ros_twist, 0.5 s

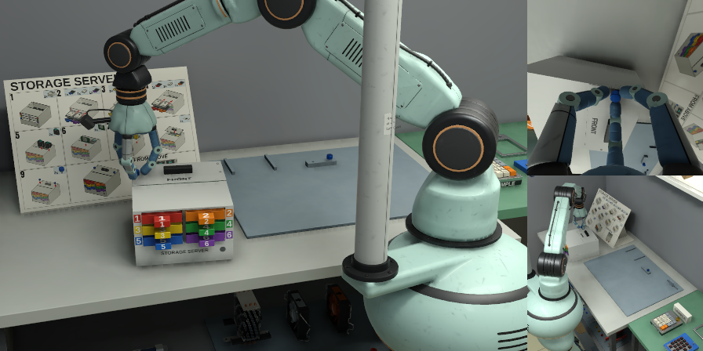R 450 439 143, 0 0 -100, 83 -56 0, 18, tips 0 -18 146, 15 8 147, -15 9 147. Base. Camera -859 803 763, 81 -41 -43, -44 -90 2

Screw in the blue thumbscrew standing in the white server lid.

twist: {linear: {x: 0.000, y: 0.000, z: 0.001}, angular: {x: 0.00, y: 0.00, z: 1.29}}
gripper: {position: 0.022}
thumb: {thumb_x: 0.000, thumb_y: 0.000, thumb_z: 0.000}
index: {index_x: 0.004, index_y: 0.003, index_z: 0.001}
middle: {middle_x: 0.000, middle_y: 0.000, middle_z: 0.000}
cmd_vel: {linear: {x: 0.000, y: 0.000}, angular: {z: 0.000}}
